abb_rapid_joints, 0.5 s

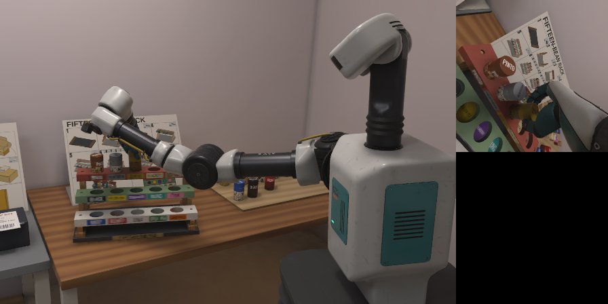R joints 76 25 41 -36 -100 25, 530 -592 212, -43 -16 -89, 36 -93 -1, 32, tips 15 22 124, 24 69 125, 6 69 125, -10 42 56, -22 41 51. Torso joints 290. Base. Camera 405 738 612, -12 -95 -28, -99 11 4
MoveAbsJ [75.9,25.4,41.2,-35.8,-100.0,25.4], vmax, fine, tool0;
g_MoveTo 31.8;
Set_thumb [15.3,22.0,124.2];
Set_index [24.0,68.8,125.2];
Set_middle [6.4,68.8,125.2];
Set_ring [-10.1,42.4,56.0];
Set_little [-21.8,41.4,51.0];
Set_torso [289.7];
Set_base [0.0,0.0,0.0];

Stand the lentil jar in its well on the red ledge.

MoveAbsJ [74.5,25.4,41.8,-35.2,-99.6,26.1], vmax, fine, tool0;
g_MoveTo 17.2;
Set_thumb [16.3,39.1,120.3];
Set_index [22.8,60.8,123.4];
Set_middle [6.2,60.6,122.4];
Set_ring [-10.2,42.6,55.8];
Set_little [-21.1,40.6,51.8];
